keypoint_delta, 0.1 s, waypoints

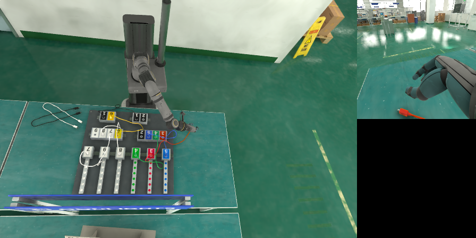R 303 1237 610, 43 68 59, 81 0 -59, 11, tips 12 23 104, 13 56 105, 5 37 62. Base. Camera 1366, 13 88 46, 99 -15 0

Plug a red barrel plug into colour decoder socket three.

R500574517495500503503500498t500500500i500500500m500501499 B500501500
